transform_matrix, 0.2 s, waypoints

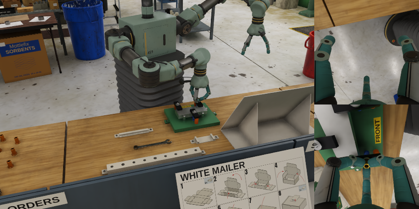R 417 43 70, 0 0 -100, -54 84 0, 8, tips 0 -12 132, 10 6 132, -10 6 132. L 375 477 234, 0 0 -100, 0 -100 0, 142, tips 0 82 147, 71 -41 147, -71 -41 147. Base. Camera 1321 -791 788, -72 46 -52, 56 83 -3
right matrix: -0.844 -0.536 -0.004 0.417 -0.536 0.844 -0.005 0.043 0.006 -0.002 -1.000 0.070; gripper: 0.008; thumb: 0.000 -0.012 0.132; index: 0.010 0.006 0.132; middle: -0.010 0.006 0.132
left matrix: 1.000 0.000 -0.001 0.375 0.000 -1.000 -0.002 0.477 -0.001 0.002 -1.000 0.234; gripper: 0.142; thumb: 0.000 0.082 0.147; index: 0.071 -0.041 0.147; middle: -0.071 -0.041 0.147
base: 0.000 0.000 0.000

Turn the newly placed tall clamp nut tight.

right matrix: -1.000 0.023 -0.008 0.417 0.023 1.000 -0.007 0.042 0.008 -0.007 -1.000 0.071; gripper: 0.000; thumb: 0.000 -0.006 0.129; index: 0.002 0.001 0.126; middle: -0.002 -0.001 0.126
left matrix: 1.000 0.000 -0.001 0.375 0.000 -1.000 0.000 0.477 -0.001 0.000 -1.000 0.234
